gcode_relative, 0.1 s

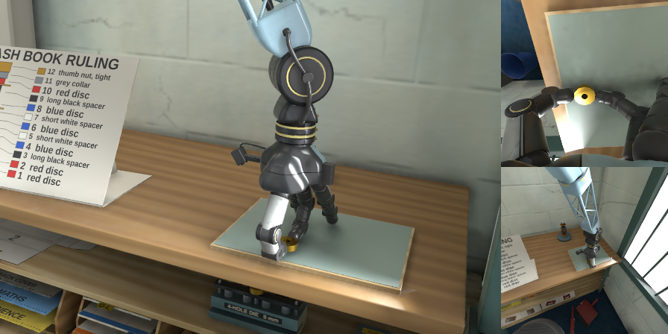R 519 -514 13, 0 0 -100, 98 21 0, 33, tips 0 -29 158, 30 125 157, 0 27 160, -30 125 157. Base. Camera -73 -927 385, 73 61 -32, 65 -76 5

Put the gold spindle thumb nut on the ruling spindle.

G91 G1 X0.0 Y0.0 Z0.0 A0.0 B0.0 C0.0 S31.6
M100 (thumb) 0.0 1.8 -0.4
M100 (index) 0.0 -2.7 2.4
M100 (middle) 0.0 0.1 -1.1
M100 (ring) 0.0 -3.1 2.6
